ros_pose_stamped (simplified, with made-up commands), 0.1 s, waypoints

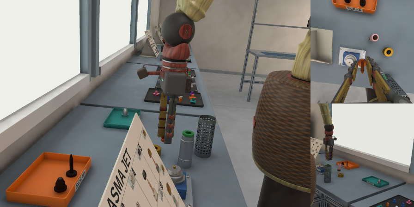R 467 338 147, 1 -1 -100, 36 -93 1, 28. Camera 349 1022 460, 21 -92 -31, -97 -25 8
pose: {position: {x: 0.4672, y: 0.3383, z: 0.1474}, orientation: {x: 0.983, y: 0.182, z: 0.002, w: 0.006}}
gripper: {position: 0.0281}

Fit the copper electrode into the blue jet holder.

pose: {position: {x: 0.4397, y: 0.3753, z: 0.1366}, orientation: {x: 0.977, y: 0.212, z: -0.001, w: 0.003}}
gripper: {position: 0.0013}
